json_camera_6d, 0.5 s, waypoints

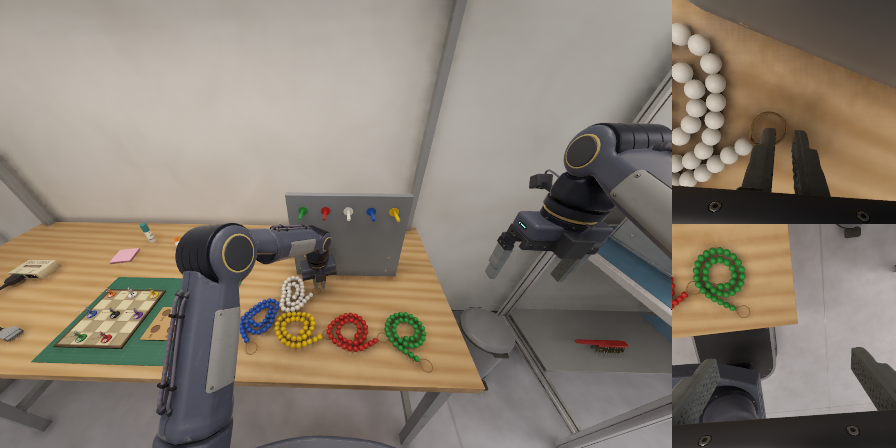R 352 90 415, 0 81 59, 100 4 -5, 110. L -58 215 788, 0 77 64, 97 -16 19, 14. Base. Camera 671, 0 -81 -59
{"right": {"position": [0.352, 0.090, 0.415], "rotation": [0.060, -0.587, 0.807, 0.998, 0.035, -0.049], "gripper": 0.110}, "left": {"position": [-0.058, 0.215, 0.788], "rotation": [-0.252, -0.622, 0.741, 0.968, -0.160, 0.194], "gripper": 0.014}, "base": [0.000, 0.000, 0.000]}

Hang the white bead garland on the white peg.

{"right": {"position": [0.352, 0.090, 0.415], "rotation": [0.060, -0.588, 0.806, 0.998, 0.035, -0.049], "gripper": 0.110}, "left": {"position": [-0.057, 0.230, 0.801], "rotation": [-0.253, -0.573, 0.780, 0.967, -0.146, 0.206], "gripper": 0.014}, "base": [0.000, 0.000, 0.000]}
